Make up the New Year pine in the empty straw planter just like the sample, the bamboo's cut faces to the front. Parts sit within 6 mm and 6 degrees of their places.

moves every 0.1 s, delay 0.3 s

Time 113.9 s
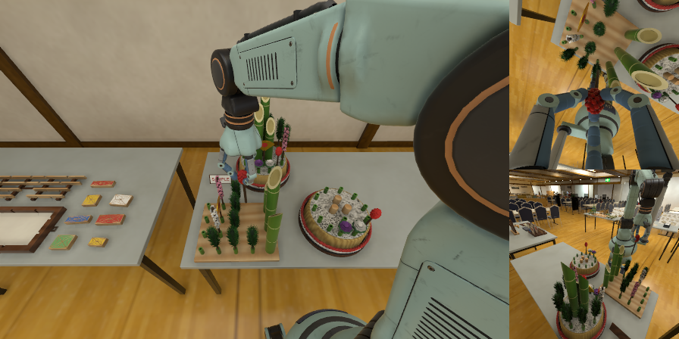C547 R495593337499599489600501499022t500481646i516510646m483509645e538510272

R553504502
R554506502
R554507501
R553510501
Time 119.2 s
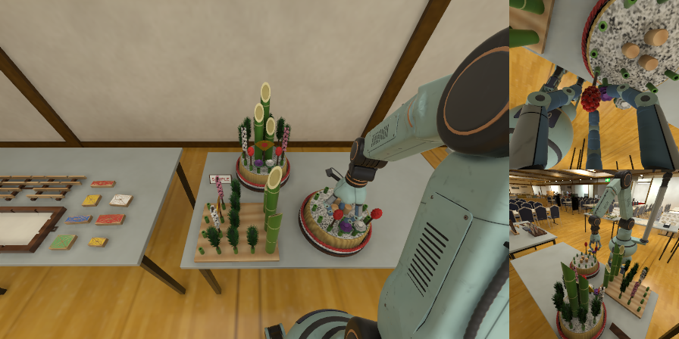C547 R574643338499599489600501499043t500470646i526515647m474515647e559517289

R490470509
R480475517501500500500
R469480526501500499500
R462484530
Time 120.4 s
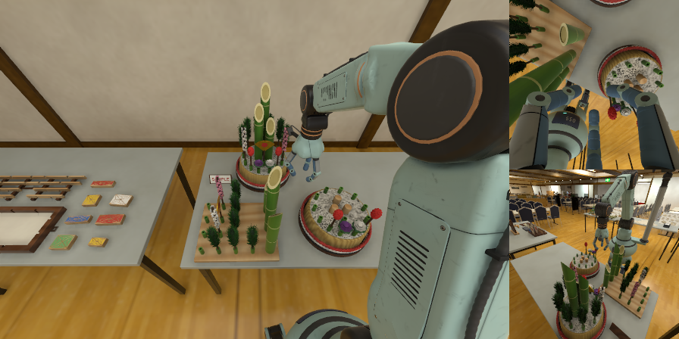C547 R539619364501600493600499499043t500470646i526515647m474515647e547517290

R449501517502500499500
R448503514
R447505510
R448506506501500500500
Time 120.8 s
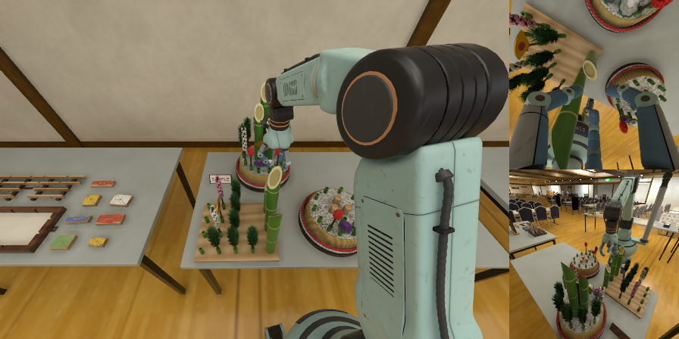C547 R514618374503600495600497499043t500470646i526515647m474515647e536525300

R447508503
R446510501
R448512498501500501500
R450514496
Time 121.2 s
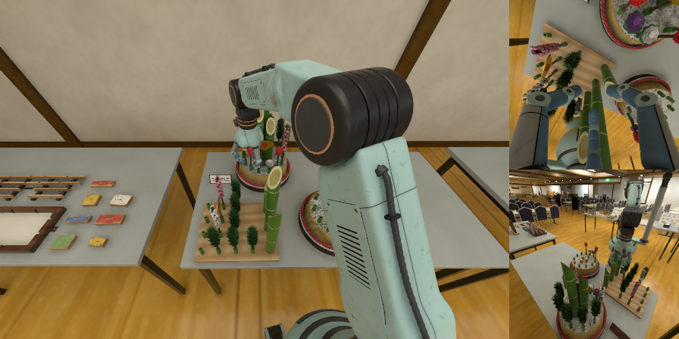C547 R494620378504600496600496499043t500470646i526515647m474515647e527531304

R456517494
R466519494
R481519496
R493516498
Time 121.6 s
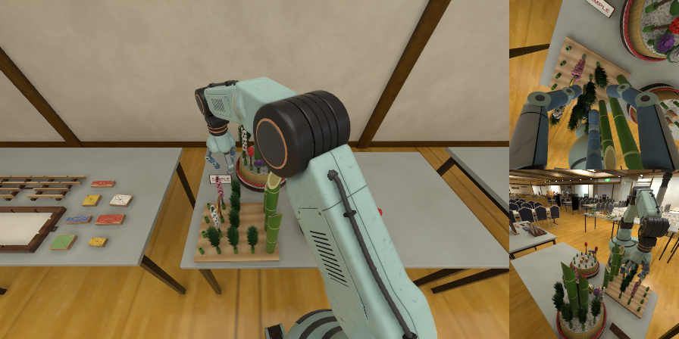C547 R471626377504600497600496499043t500470646i526515647m474515647e515539308

R499508500
hold
hold
R500506500t500503500i497498500m503498500
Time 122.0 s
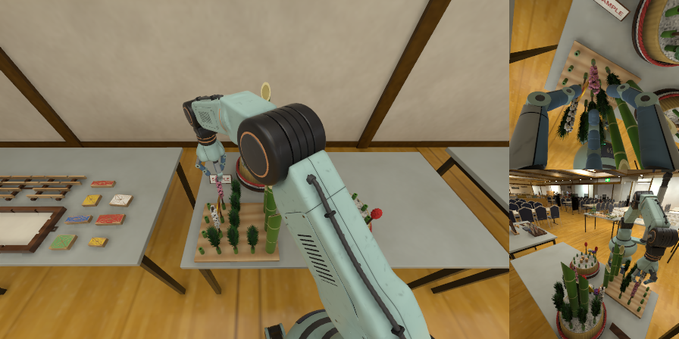C547 R464633375503600497600497499043t500470646i526515647m474515647e509545309

R500513499t500505500i496497500m505498500
R500522499i496497500
R500526500t500505500i496497500m505498500
R500523500t500505500i496498500m504497500
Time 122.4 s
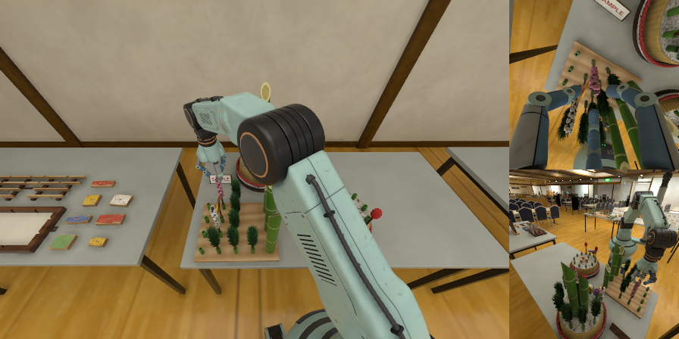C547 R464636375503600497600497499038t500473646i524514647m476514647e509546310

R500515500t500505500i495498500m504497500
R500508500t500505500i495498500m504497500
Rt500505500i496497500m505497500
R500500500t500505500i496497500m505497500
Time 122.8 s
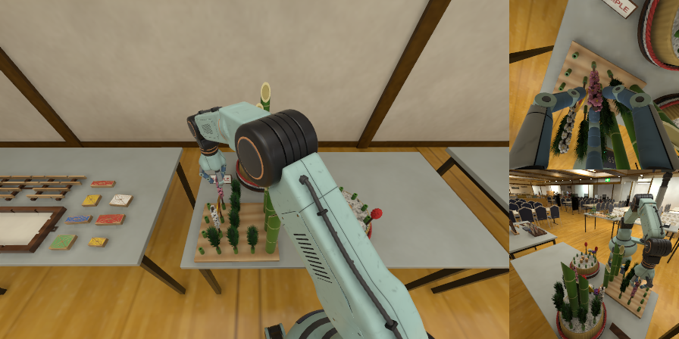C547 R464646375503600497600497499027t500479646i519511647m481511647e508549312

Rt500505500i495497500m505497500
Rt500502499i496498498m503498498
Rt500506497i491495495m509495495
R500499500t500510495i487493492m514492492
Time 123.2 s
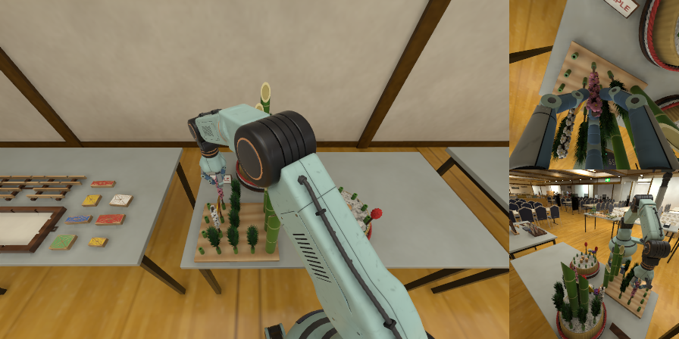C547 R464646375503600497600497499018t500484647i515509647m485509648e508549312

R500492500t500510495i486492492m514492492
R500483500
R500475500i487493493m514493492
R500469500
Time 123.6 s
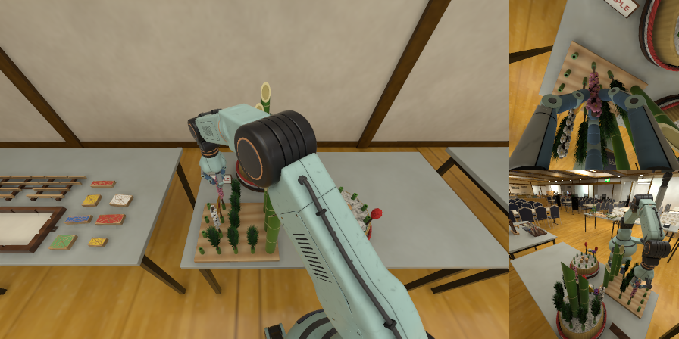C547 R464645375503600497600497499016t500484646i514508646m485508647e508549311

R500459500
R500451500
R500447500
R500448500
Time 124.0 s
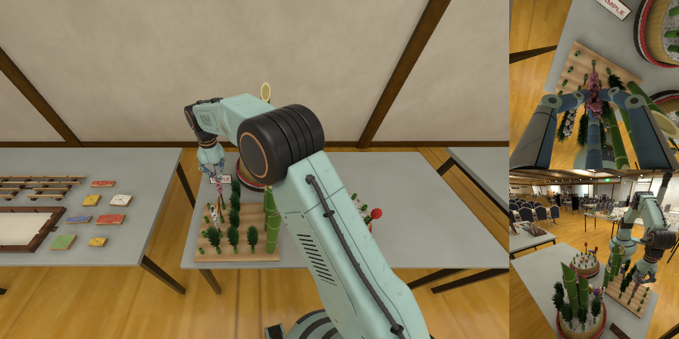C547 R464634375503600497600497499016t500484646i514508646m486508646e509545310

R501448500
R503448500
R512451497
R522454495
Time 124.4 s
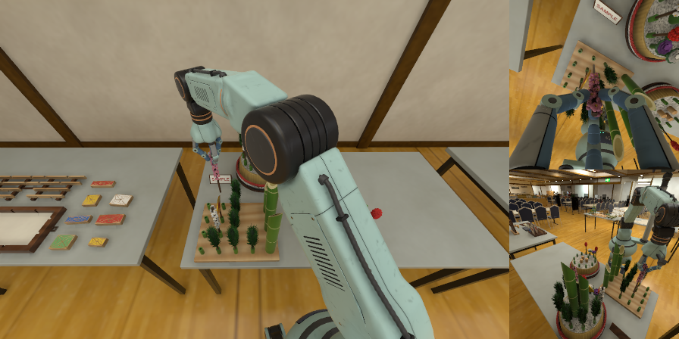C547 R464610375503600497600497499016t500484646i514508646m486508646e511540306

R534462493
R543471491
R547481490
R549488490
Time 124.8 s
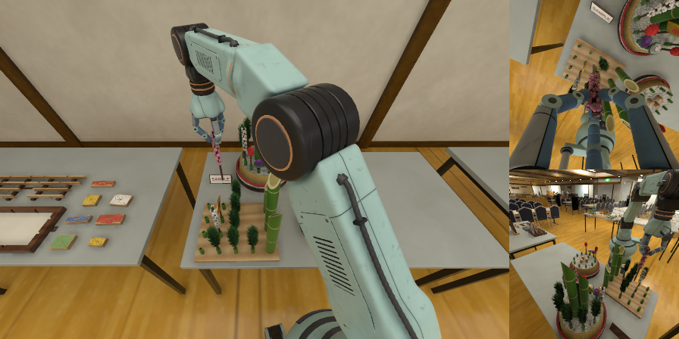C547 R471589373503600497600497499016t500484646i514508646m486508646e515535303

R551493489
R553497489
R553500489
R553503489
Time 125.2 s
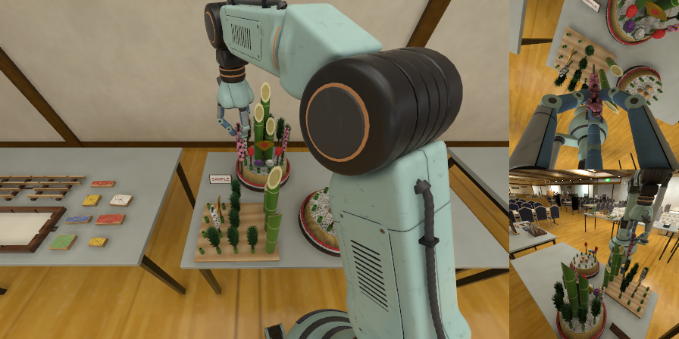C547 R492582369502600497600498499016t500484646i514508646m486508646e528523295

R552505490
R551506490
R552508489
R551509490
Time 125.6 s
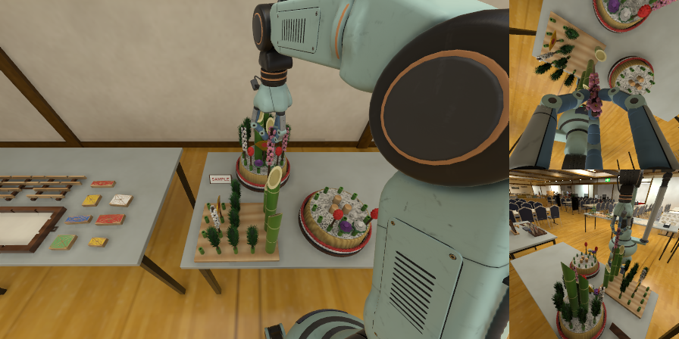C547 R518583363502600497600497499016t500484646i514508646m486508646e541514282

R550510491
R551510491
R552511490
R550512491
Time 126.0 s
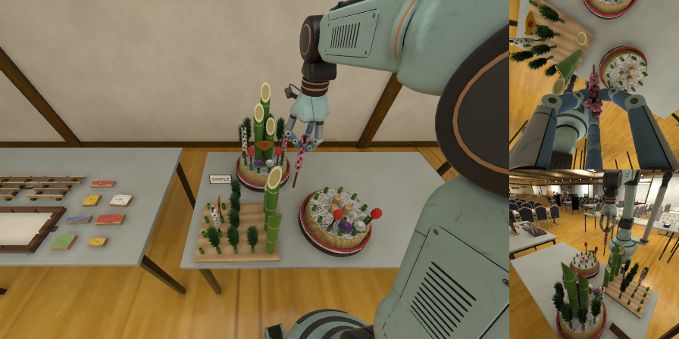C547 R541587359502600497600497499016t500484646i514508646m486508646e548511275

R551513491
R550513492
R550514492
R551516492
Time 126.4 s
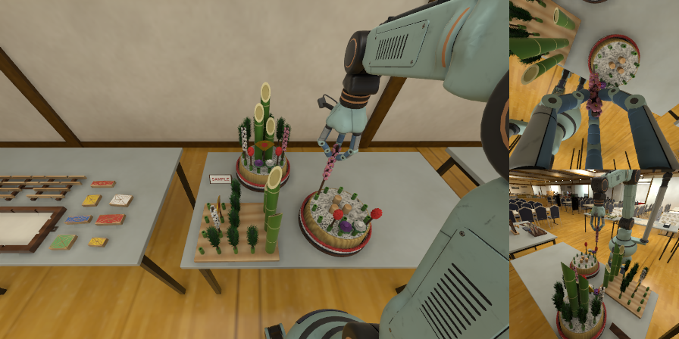C547 R564592354503600497600497499016t500484646i514508646m486508646e552510273

R550516492
R549517493
R549519493
R548521493
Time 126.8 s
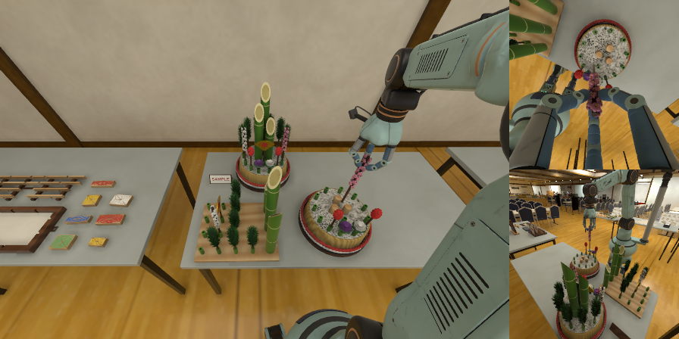C547 R583598351503600497600497499016t500484646i514508646m486508646e555510274

R544523494
R537524495
R523523498
R510520499
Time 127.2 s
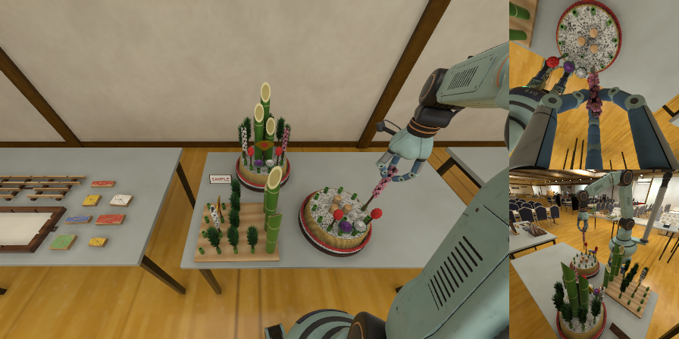C547 R605606348503600497600497499016t500484646i514508646m486508646e562512278

R502511500
hold
hold
R499500500t500510495m513494493
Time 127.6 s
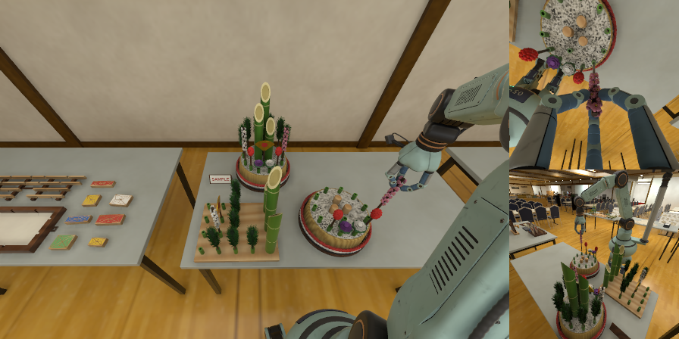C547 R614616347503600497600497499016t500484646i514508646m486508646e568515283

R499501502
R498503503
R498505502
R499505501
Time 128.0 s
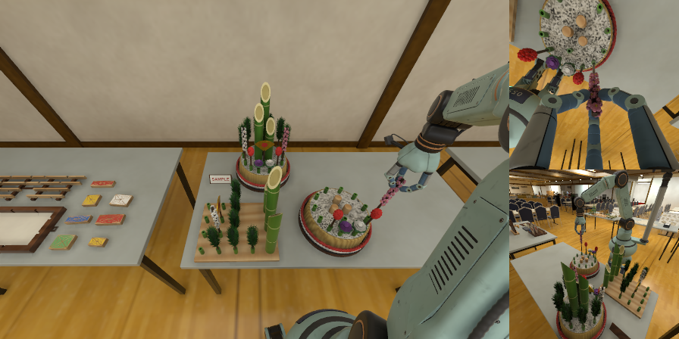C547 R613616347504600497600496499016t500485646i514508646m486508646e568515284

R500505500
R500506499
R500506499
R501506500500500501500
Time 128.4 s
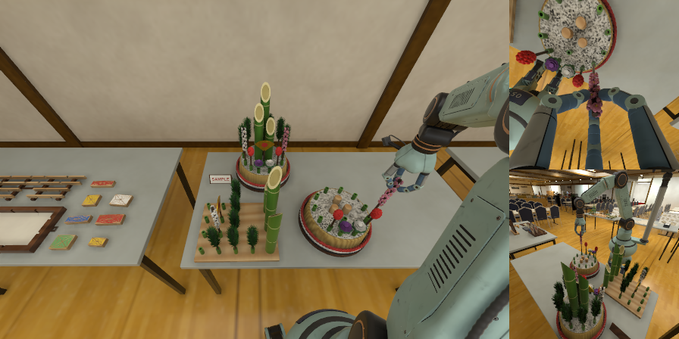C547 R613618348504600497600496499016t500485646i514508646m486508646e568516285

R501506500
R501506499
R500505499
R500505500
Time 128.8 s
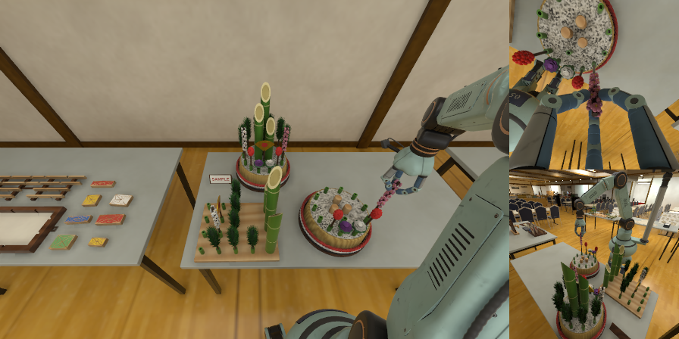C547 R613621348503600497600497499016t500485646i514508646m486508646e569517286

R500505500
R500506500
R500506500
R500506500
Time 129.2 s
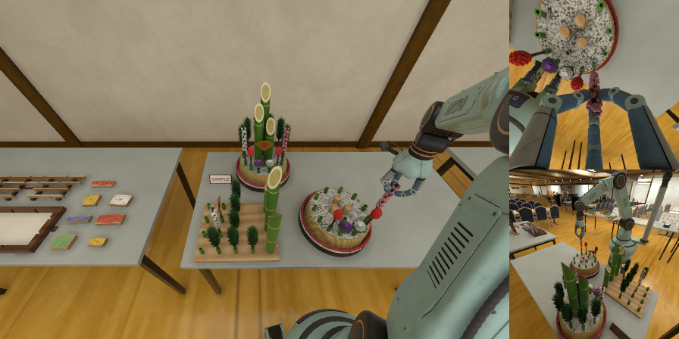C547 R613623347503600497600497499016t500485646i514508646m486508646e570517287

R500505500
hold
hold
hold
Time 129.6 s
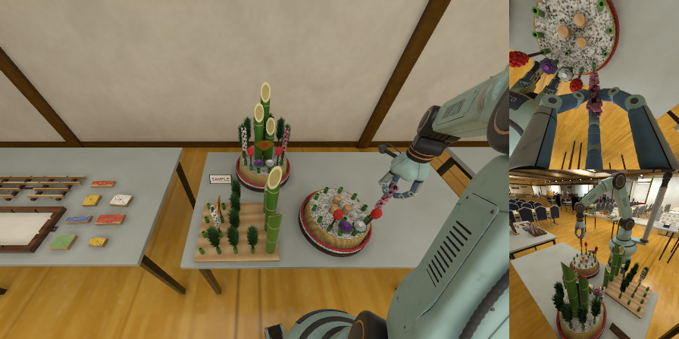C547 R613626347503600497600497499016t500485646i514508646m486508646e570518287

Rt500506497i492496496m508496496
Rt500501499i498499499m501499499
R500499500t500498500i501501500m499501500
Rt500496500i503502500m497502500
Rt500492500i507504500m494504500
Rt500488500i511506500m489506500
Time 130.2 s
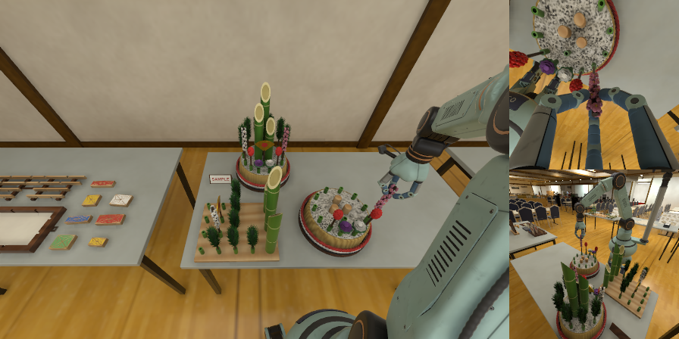C547 R613626347503600497600497499018t500484646i515509647m485509647e571518288

Ri509505500m492505500
Ri505503500
hold
hold
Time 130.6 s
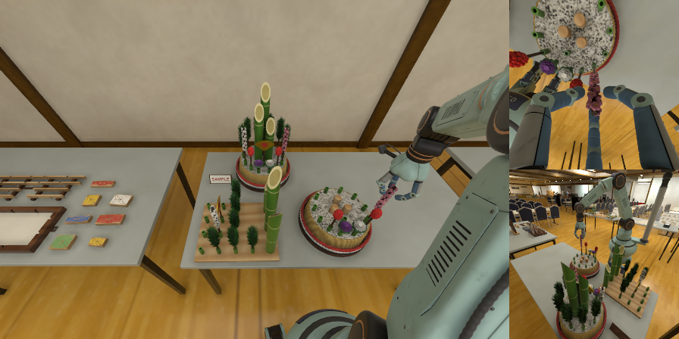C547 R613626347503600497600497499040t500472646i524514647m476514647e571518288

R500497500
R500489500
R500480500
R500471500
R496467498
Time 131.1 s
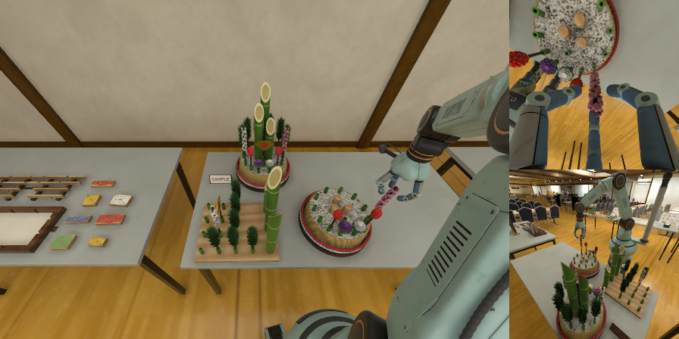C547 R613624347503600497600497499043t500470646i526515647m474515647e570517287

R487472494
R476478490
R463483485
R454486482500499500500
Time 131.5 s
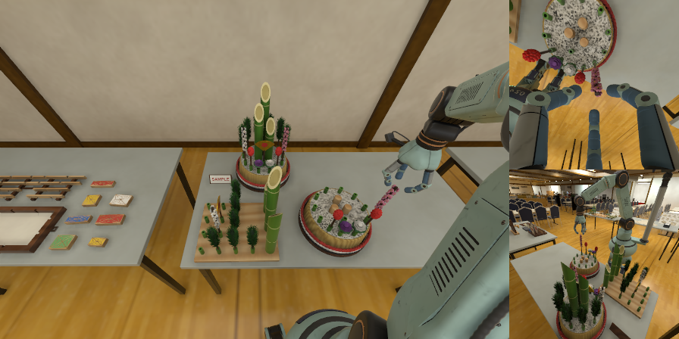C547 R612612347503600497600497499043t500470646i526515647m474515647e567515283

R450489481
R448491482500499501500
R449493483499498501500
R449494484
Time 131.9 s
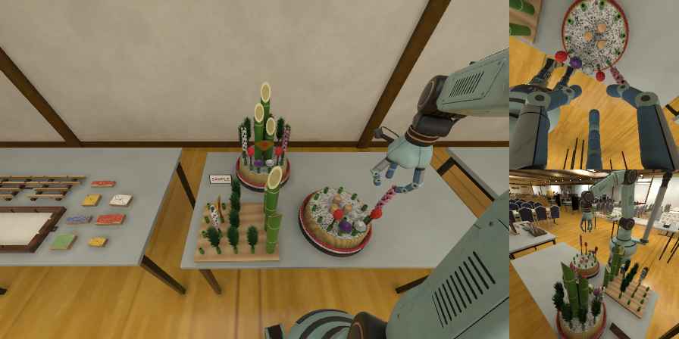C547 R595605340504600498600496500043t500470646i526515647m474515647e559510272

R448495485500499501500
R446496486500498501500
R447498487
R447499489499498501500
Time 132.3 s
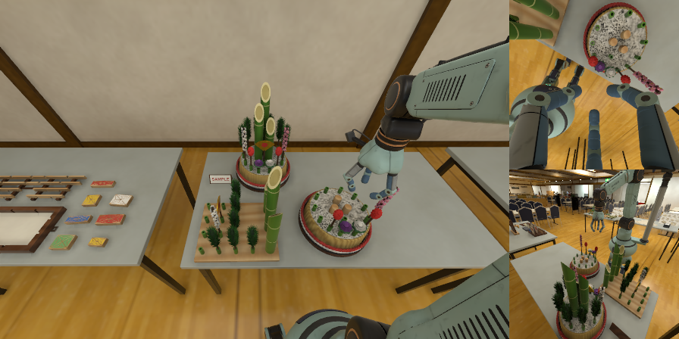C547 R569602332504600498600496502043t500470646i526515647m474515647e550506255

R447501491499498501500
R446502492500498501500
R445504494500498501500
R445506497500498501500
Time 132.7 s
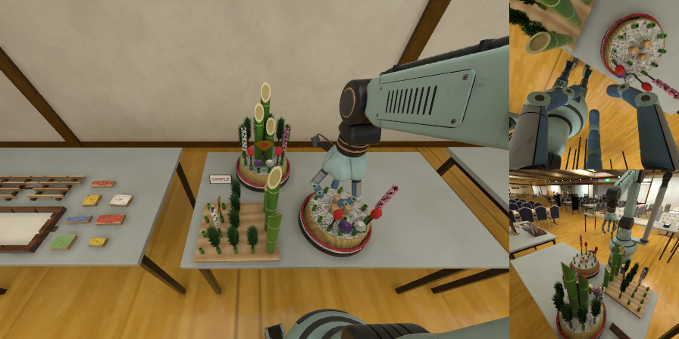C547 R549601327504600497600496505043t500470646i526515647m474515647e550506249

R446508500500498501500
R446510502500498501500
R446513505500498501500
R447515508500498501500
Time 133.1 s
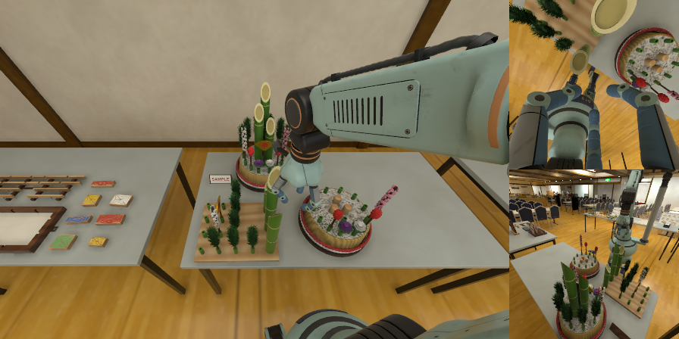C547 R522603325504600498600496509043t500470646i526515647m474515647e550506254

R447517510499498501500
R448519512499498501500
R450520514500498501500
R451522516
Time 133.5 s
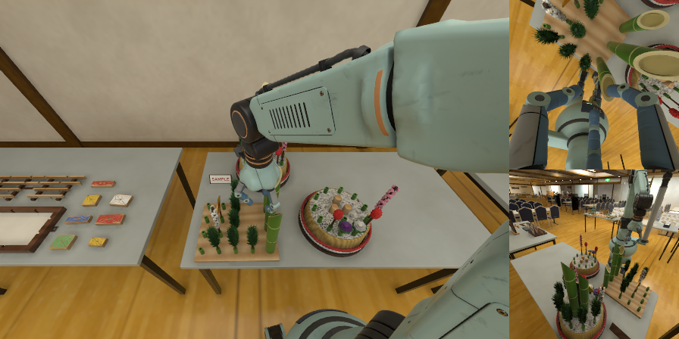C547 R501609327505600498599496511043t500470646i526515647m474515647e544508263

R452525518501498501500
R456527519
R460530519500499501500
R468530516
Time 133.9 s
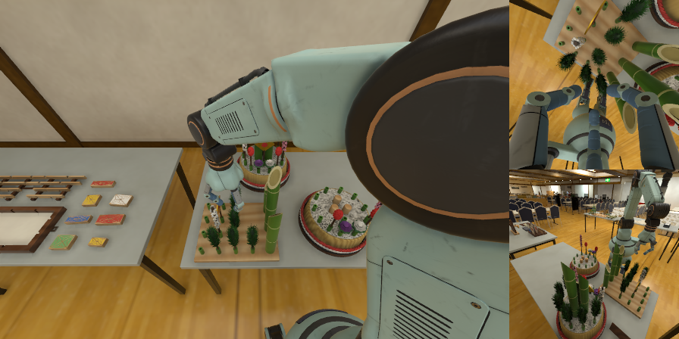C547 R480617333505600497599496514043t500470646i526515647m474515647e531513277

R481526510
R493519504
R499510502
hold
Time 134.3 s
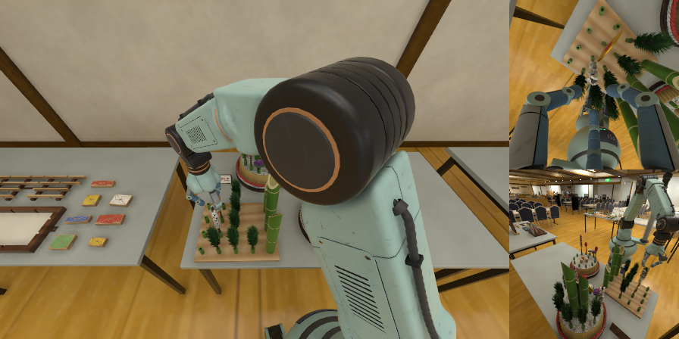C547 R464631340504600497599496515043t500470646i526515647m474515647e515525289

hold
R500500500
R500502499t500504500i496497500m504497500
R500508499
R500516499t500504500i496498500m504497500
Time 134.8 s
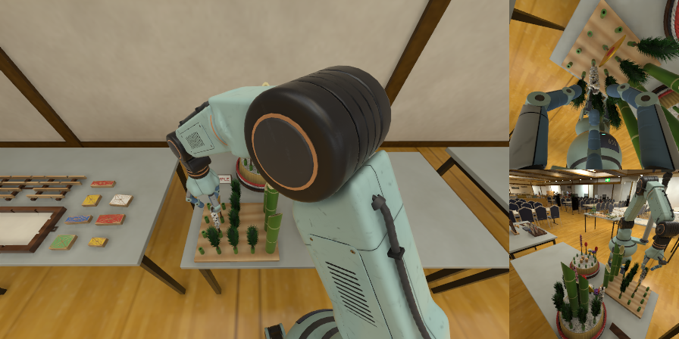C547 R464633341504600497599497515043t500470646i526515647m474515647e514526290

R500524500t500504501i495498500m504498500
R500527500t500504501i495498500m504498500
R500522500t500504500i495497500m504498500
R500514500t500506500i495497500m504498500
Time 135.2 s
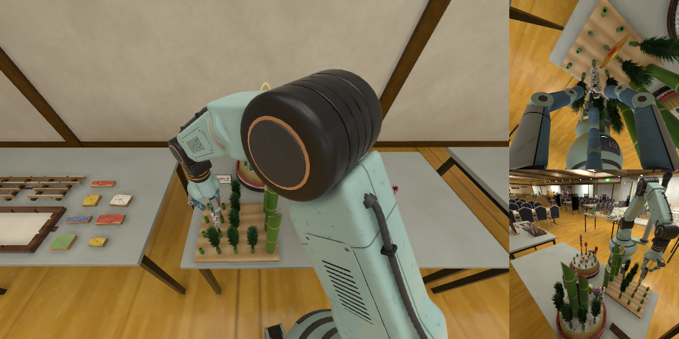C547 R464640341504600497599497515033t500475646i521512647m479512647e512528292

Rt500506500i495497500m504498500
Rt500505500i495497500m504497500
Rt500506500i495497500m505497500
Rt500503499i497498499m503498499
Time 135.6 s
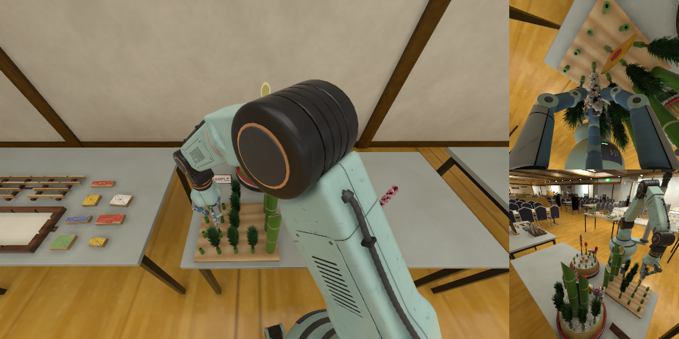C547 R464646341504600497599497515021t500482647i515509647m483510647e510531294

Rt500506496i492495495m508496495
Rt500510494i487492491m513493492
R500497500t500511494i486492491m514492491
R500489500m514492492
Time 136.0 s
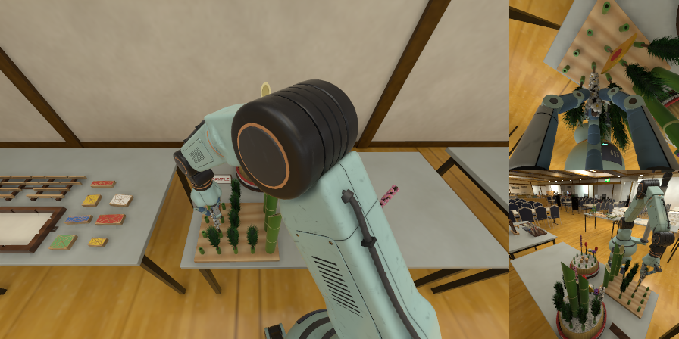C547 R464646341504600497599497515018t500484647i514508648m484509648e510531294

R500480500i487493493m513493493
R500474500
R500466500
R500456500
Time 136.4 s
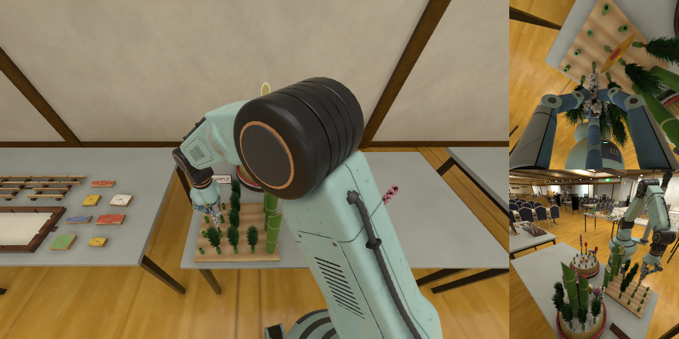C547 R464643341504600497599497515016t500484646i513507646m485508646e511530293

R500449500
R500447500
R501446501
R503447502
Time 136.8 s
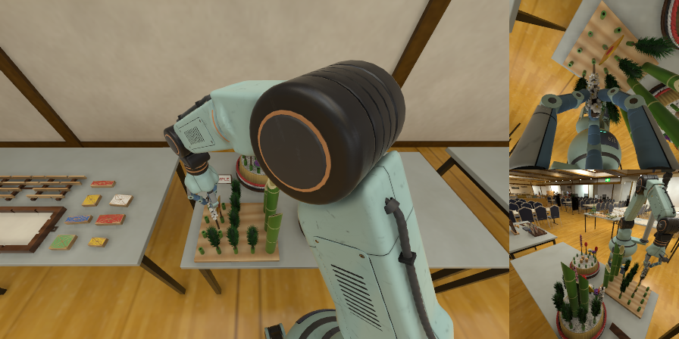C547 R464626341503600498599497515016t500485646i513508646m485509646e515524289

R507450505
R516453511
R526458517
R534467521
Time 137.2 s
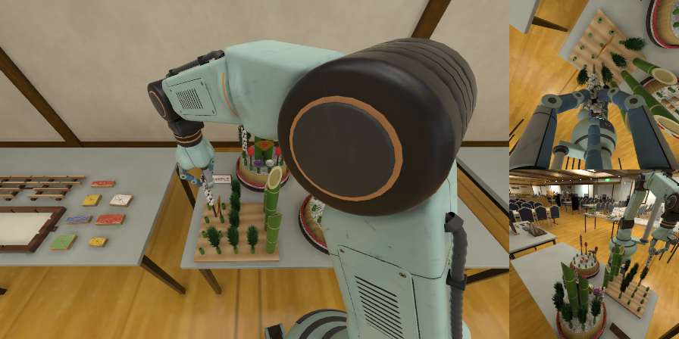C547 R465603341503600498599497515016t500485646i513508646m485509646e521519283

R539475523
R543482525
R545488524
R547492523
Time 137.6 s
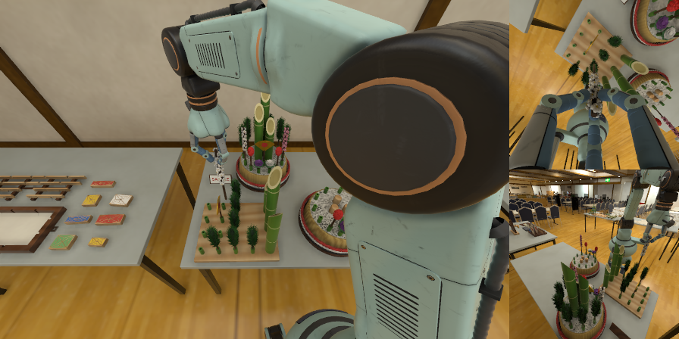C547 R477585349503600497599497515016t500485646i513508646m485509646e527517282

R550496521
R550500519500499500500
R550502516
R551505513
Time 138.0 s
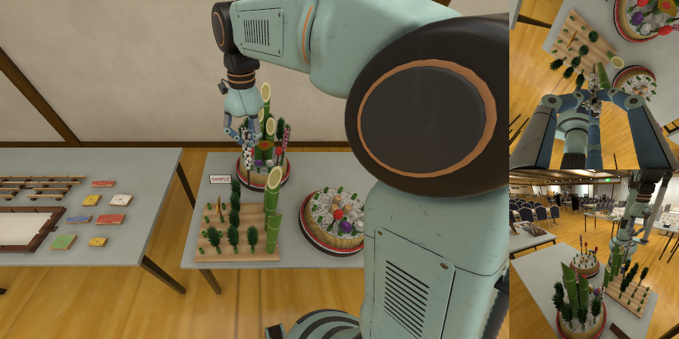C547 R501580360503600497599497515016t500485646i513508646m485509646e536515284

R552507508
R552510502
R551513496
R549516490
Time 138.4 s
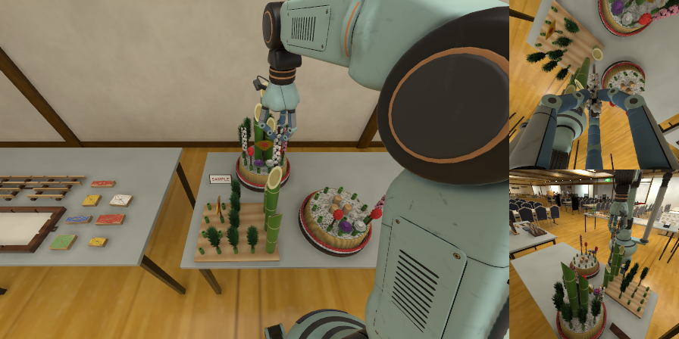C547 R523582366503600497599498516016t500485646i513508646m485509646e542514284

R548519485
R545521481
R541524479
R537528476
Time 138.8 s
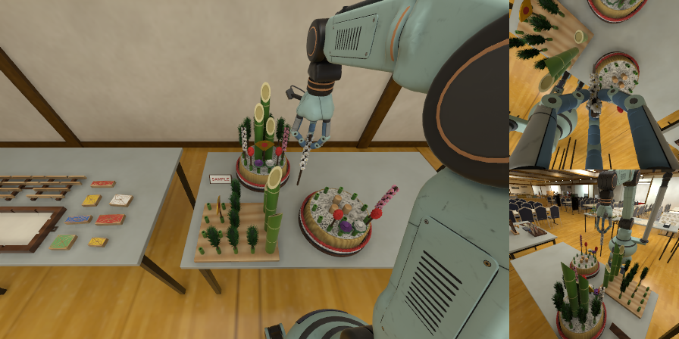C547 R543588363503600497599498516016t500485646i513508646m485509646e547512280

R532533476
R524537479i486494493m513492493
R516537485
R508531492
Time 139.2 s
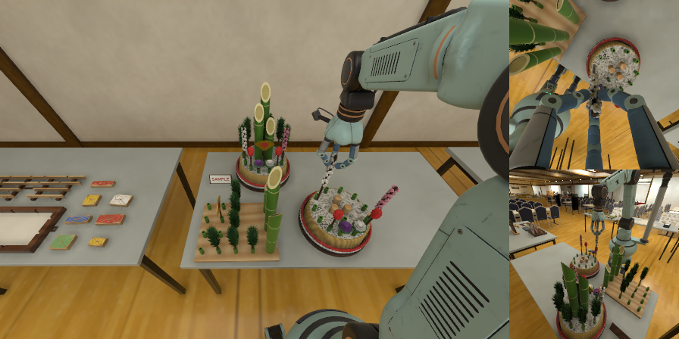C547 R561600353503600498599497516016t500485646i513508646m485509646e551510273

R502520498
R500509500
R500502500
hold
